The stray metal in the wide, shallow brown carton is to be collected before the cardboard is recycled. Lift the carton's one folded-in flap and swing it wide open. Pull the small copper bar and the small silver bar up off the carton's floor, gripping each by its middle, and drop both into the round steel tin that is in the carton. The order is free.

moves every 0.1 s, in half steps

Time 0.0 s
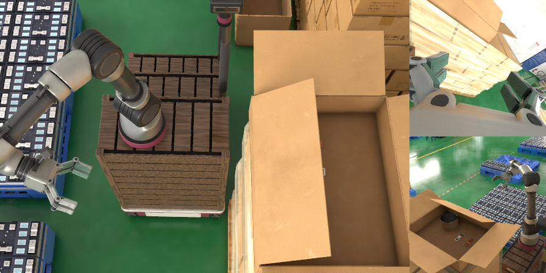C565 R417837364590534471483465408112

R502496502
R510494500498500502500
R524492498496502503478
R548486496493504505500
R574480494489506510500
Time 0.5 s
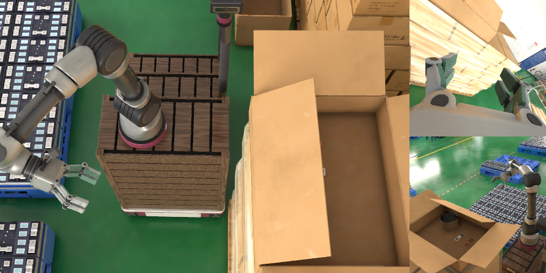C565 R424835363588535468483462409090

R599472496484510515500
R616468502480512517500
R623466511481512519500
R623464521481510519500
R619462534481510521500
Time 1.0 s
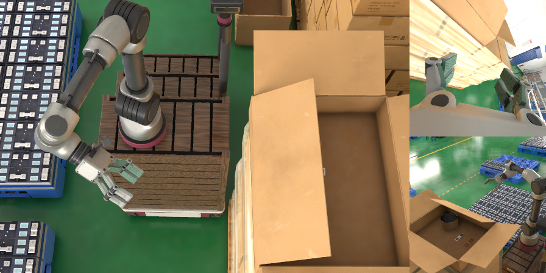C565 R454828364578543455483445418090

R614464545481512521500
R607466550483510521500
R598468553485508519500
R583472552488508516500
R571474549490508516500
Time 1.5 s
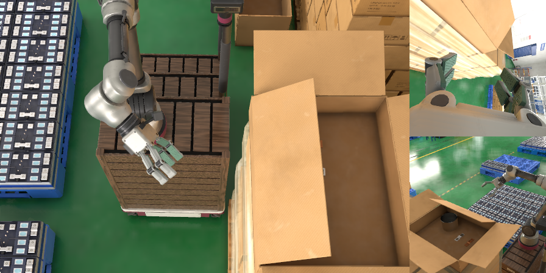C565 R478821374567548444487433427090

R562478547490506514500
R558480545490504512500
R556480546492504511500
R556480546492504511500
R559478549490504512500
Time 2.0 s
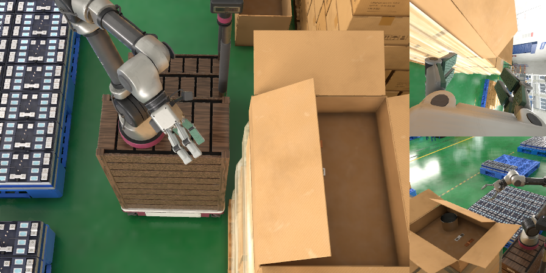C565 R494816387558552437492426433090

R563478555488502516500
R571478562487500520500
R578478569484498525500
R585478576481496531500
R590478581480492538500
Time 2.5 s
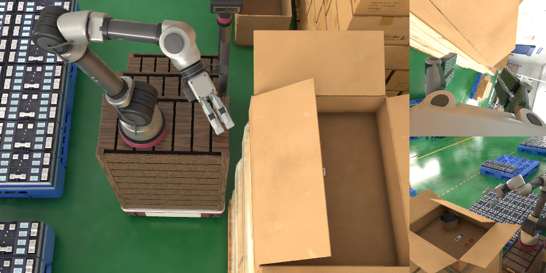C565 R512811402548554431508419442090

R594478584480492540500
R596480584484494537500
R600482583487498534500
R602486581491504530500
R603490577494508525500
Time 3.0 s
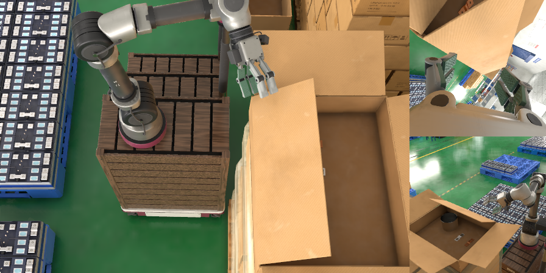C565 R540806425530557424537419454090

R608494570498512523500
R611498561499516518500
R617502550500520514500
R619508534500522510500
R618514516500520510500
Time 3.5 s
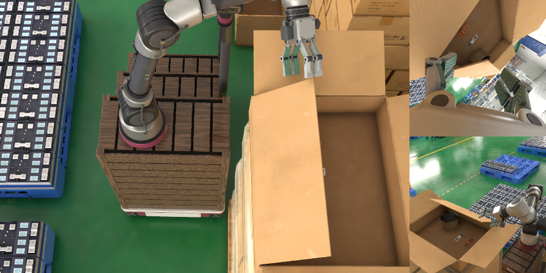C565 R570806438510560421539424448090

R611516500500518512500
R595516489500512512500
R574516484500508512500
R546510483500506510500
R526508488
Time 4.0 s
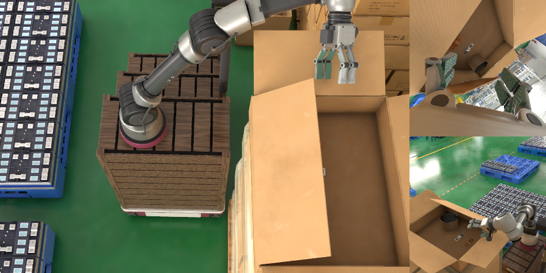C565 R590810435497561421542429444090

R509502492498500502500
hold
R498498502
hold
hold
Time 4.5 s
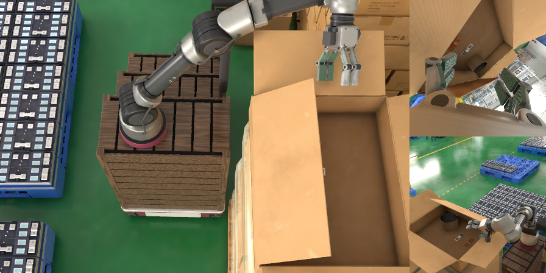C565 R591810435497560420542428444090

hold
hold
hold
R494494503
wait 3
R489498498
R482500491
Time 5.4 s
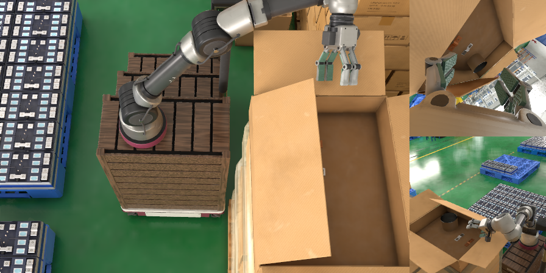C565 R591810434497560420542428444090

R474504478
R473512468
R473518460
R479520459
R482508466
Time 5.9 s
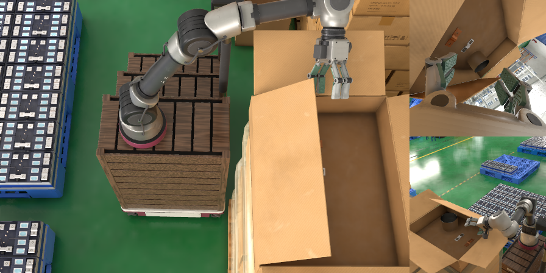C565 R585814425497560420542428444090

R482488477
R476462490
R467444499
R454432503
R444426505500500500500
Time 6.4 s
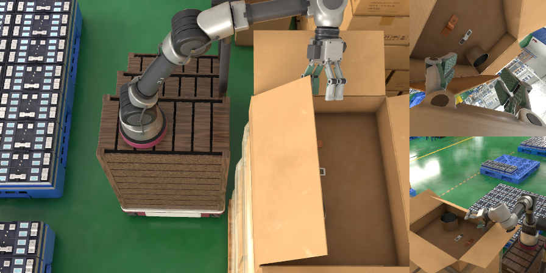C565 R578805422497560420542429444090

R432426505
R424432506
R413440504502500500500
R410448504502500498500
R409458502503496491500
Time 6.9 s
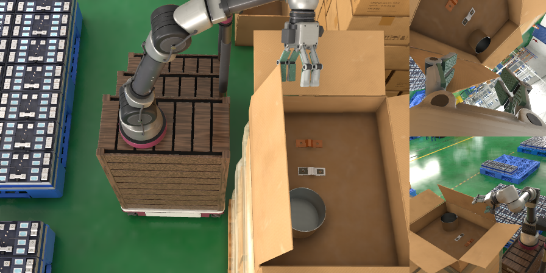C565 R558789422498561421542429444090

R412468504504494485500
R411478502504492477500
R415488503507490470500
R417498503511488466500
R422506504513488466500
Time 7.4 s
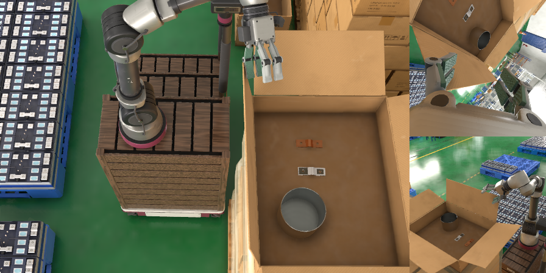C565 R536784423518563425530423443090

R424514504517488467500
R425522502519486469500
R425530500522486470500
R429536497524488472500
R435544496526488474500
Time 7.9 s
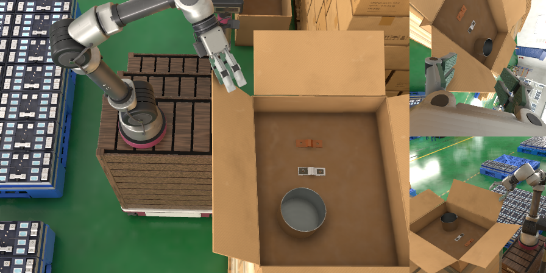C565 R518791422543565437516426435090

R441552495529488477500
R447556496527488481500
R455556497526490484500
R465550497524492486500
R475540498521492491500
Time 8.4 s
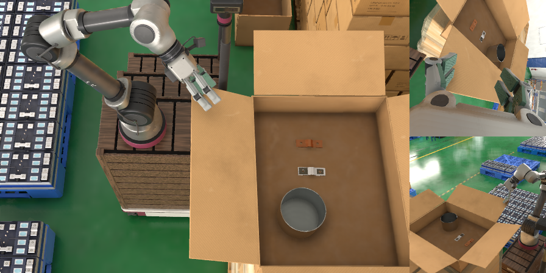C565 R502807420563567460510443419090

R486526500513494494500
R492516501508498497500
R496508503
hold
hold
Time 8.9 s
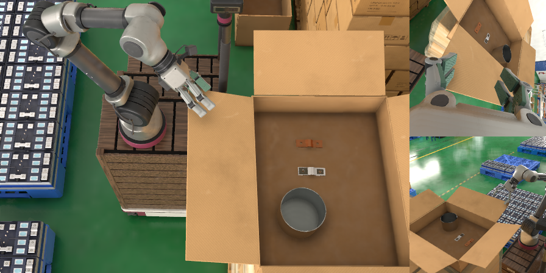C565 R500811420566567466510448415090

hold
hold
hold
R505498503
R507498503
hold
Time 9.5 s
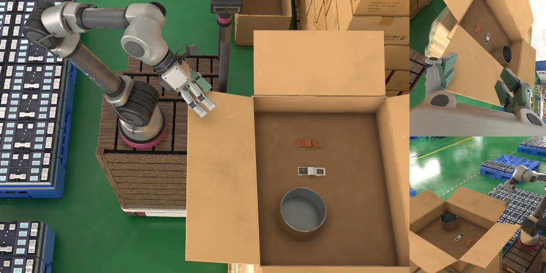C565 R500811420566568466510448415090

hold
hold
R511492502502500500500
R520486501504500499460
R540486498506500497500
R558492495509502494500
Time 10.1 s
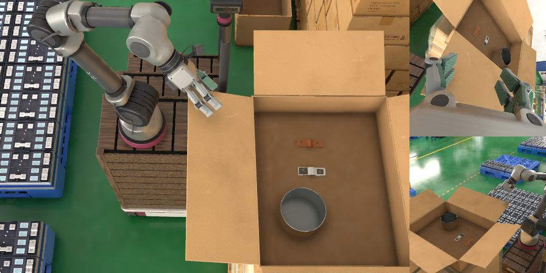C565 R506809419567568469509451414090

R576504494517504493500
R590516492523504490500
R596528491525504490500
R598536490527506490500
R598538490527506492500
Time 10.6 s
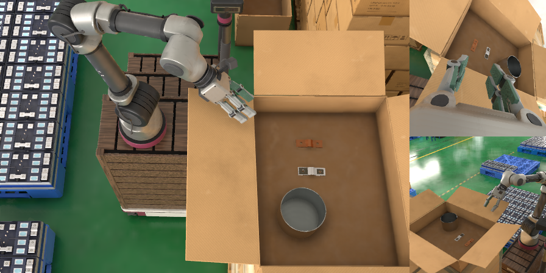C565 R527815416570568479503468405050

R598540490527504492500
R596540491527504492500
R592542491525504494500
R588544492519504495500
R584548493516504497500
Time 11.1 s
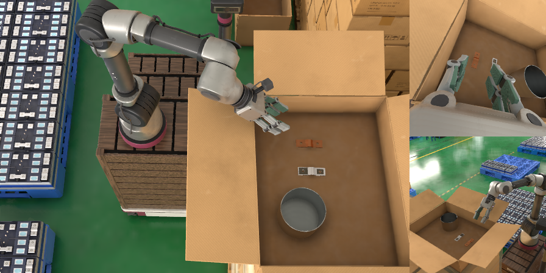C565 R554828412573568492497491400050

R578550494512502498500
R574552494510500496500
R566548496508500497500
R556542497506502499500
R540528498504502499500
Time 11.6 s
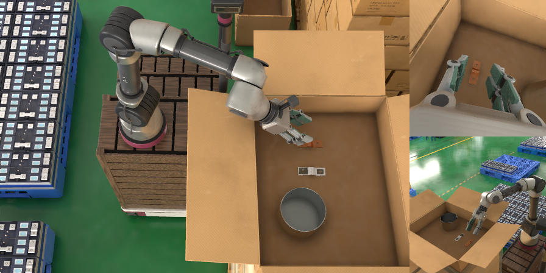C565 R572841410573568497496499400050

R524516500
R511504502
R503500504
hold
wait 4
R496496503
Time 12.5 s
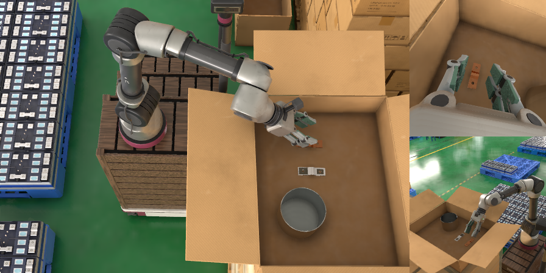C565 R574842410574567497496500400050

hold
R496496503
hold
hold
R504504501
R512514500
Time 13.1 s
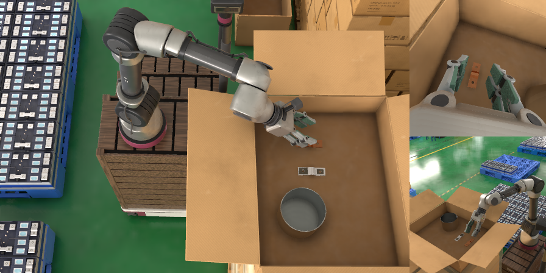C565 R574842410574567497496500400050

R522526500
R529534502502500498500
R525536502
R516532501
R509522503
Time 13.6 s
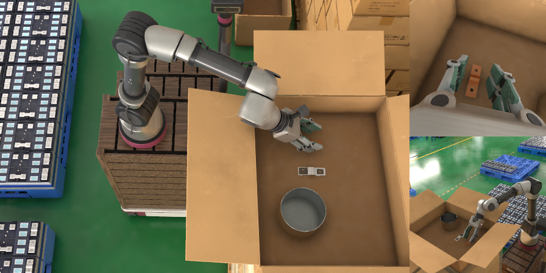C565 R580850409574567497496501400050

R505512503
R500502502
hold
hold
R499496504500500500460
R499496504500500500460
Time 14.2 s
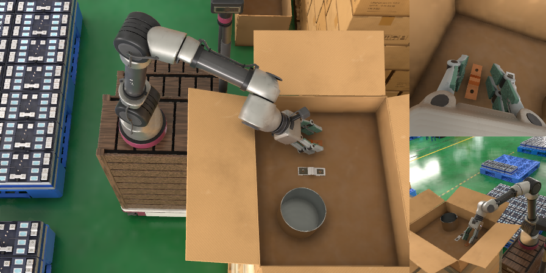C565 R581853409574567497496501400050

R498496502500500500460
R498498502498500500460
R498498502498500500468
hold
hold
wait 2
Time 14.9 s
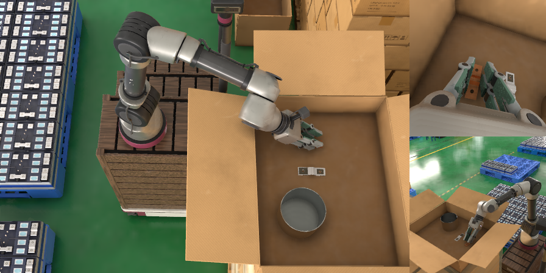C565 R581853409574567497496500400023

hold
R501490504
R500480502
R498460502
R498444500
R498424498
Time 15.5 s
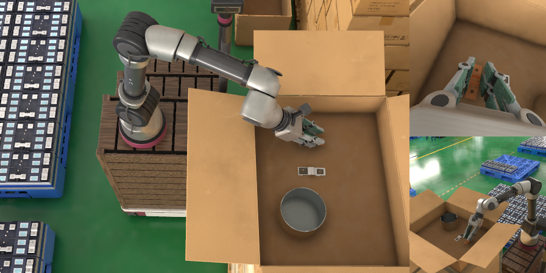C565 R581848409574567497496500400023

R497412492
R495412481
R493424469500500500500
R490446447
R485468430500500500500
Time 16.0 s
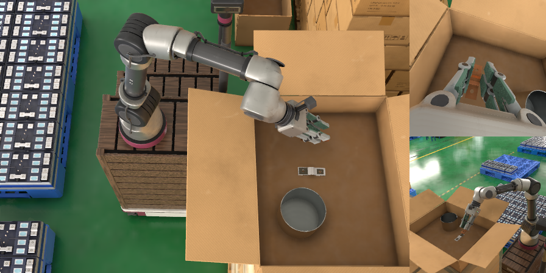C565 R579827401574567497496500400023

R482488414
R481496406500500500500
R478502402500500502500
R478504402
R478502402
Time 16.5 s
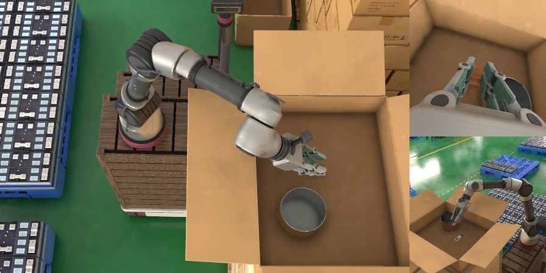C565 R574826376573568498496501400023

R481502404
R482502414
R484502426
R488498447
R491498469
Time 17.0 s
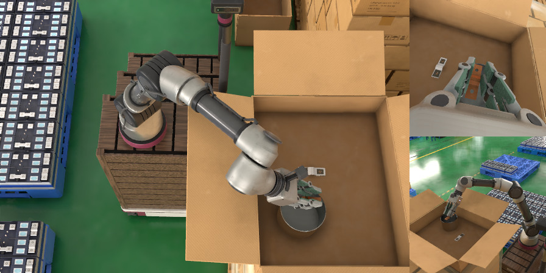C565 R569828354573568498496501400023

R496496488
hold
hold
R498498502
hold
R498506502
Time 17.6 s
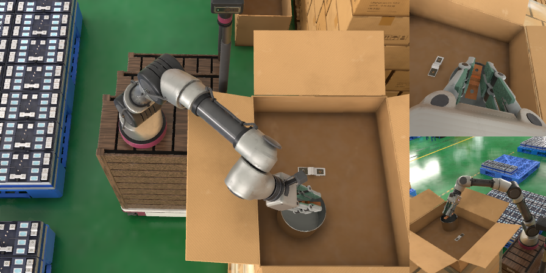C565 R569828352573568497496500400023

R499514504
R499528504
R498538502
R498534502
R496520503500500502519
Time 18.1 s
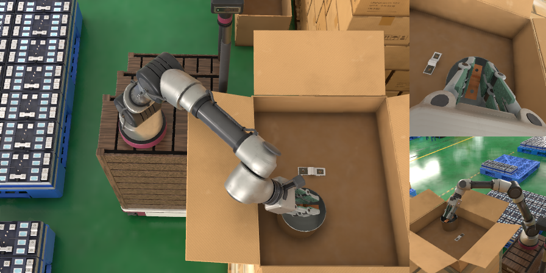C565 R569836352573568497496501400023

R497508505
hold
hold
hold
hold
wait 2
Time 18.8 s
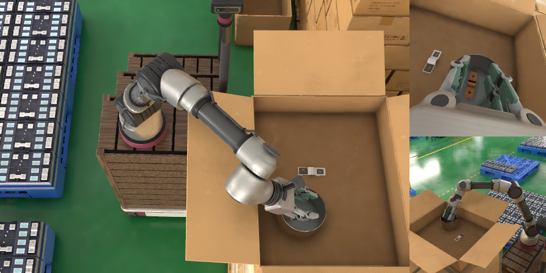C565 R569837353573569498496501400042

R492488501
R482478503
R468462503
R459452509500500498508
R463450520
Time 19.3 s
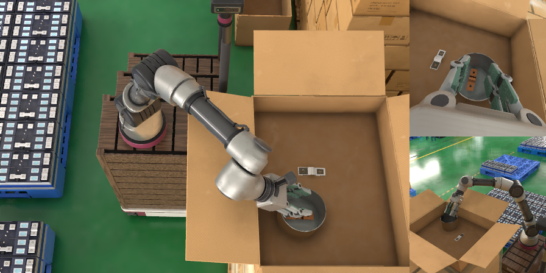C565 R563831353573568497496501400042

R475456536
R499472559
R521490578500500498500
R537508589
R543518590500502498500
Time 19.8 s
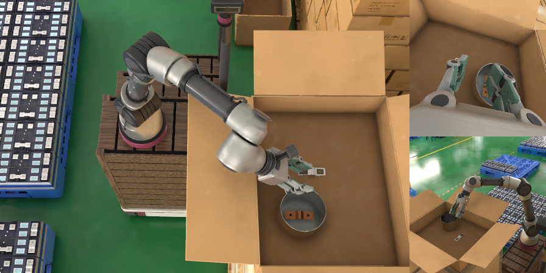C565 R566827371574567497496500400050

R539534581500502498500
R531544570500500498500
R525552555
R519550542500500498500
R510538527
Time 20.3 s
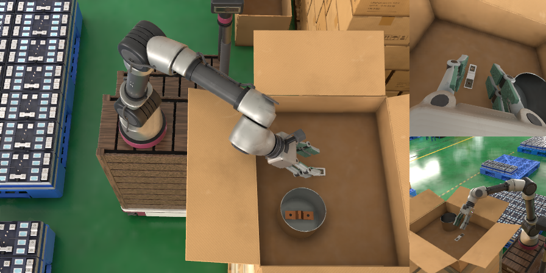C565 R574839385575566496495500400050

R505522517
R502508510
hold
hold
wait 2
R504506501
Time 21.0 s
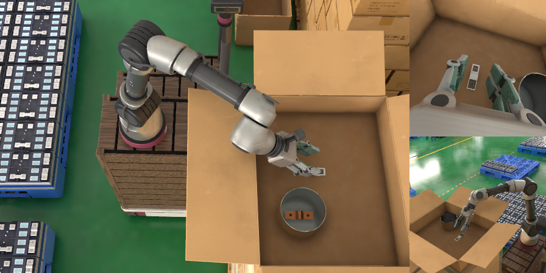C565 R574842387575566496495500400050

R511514502
R519528503500498500500
R525536502
R522538500
R514532502
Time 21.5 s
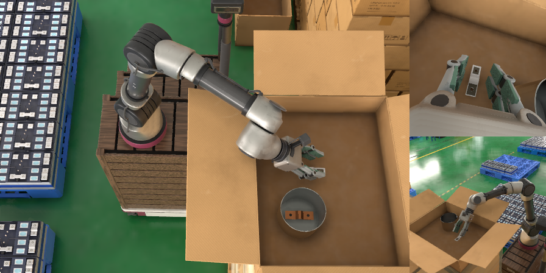C565 R579850386575566497496500400050

R507520503500500500500
R503512504
R500504502
hold
hold
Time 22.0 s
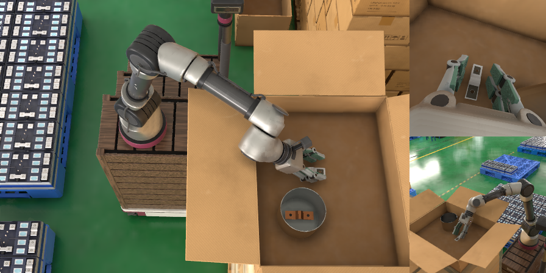C565 R581853386575566497496501400050

R498496502500500500460
R498496502500500500460
R498496502500500500460
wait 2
R498496502498500500462
hold
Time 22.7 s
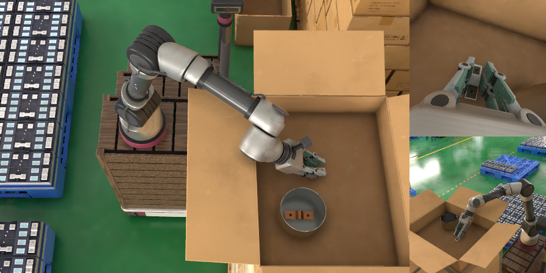C565 R581853386575566497496500400023

R499496504500500500500
hold
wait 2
R498490502
R498480502
R498460500
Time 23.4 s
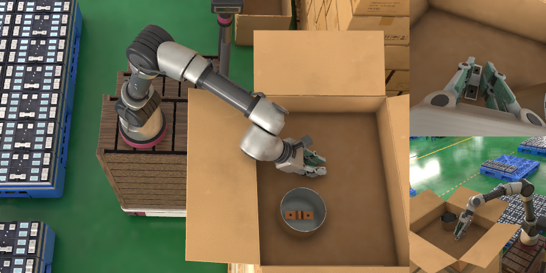C565 R581851386575566497496500400023

R498440500
R498420498
R497408494500500502500
R493412481
R488428465
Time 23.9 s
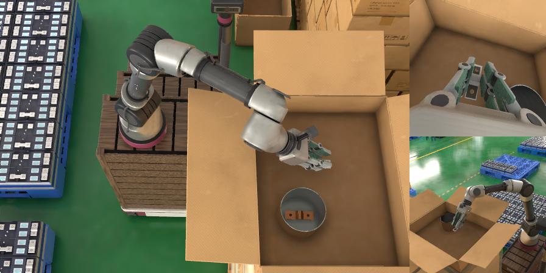C565 R579830383574567497496500400023

R481452442500500500500
R476474425
R471494409500500502500
R468502404
R470504412
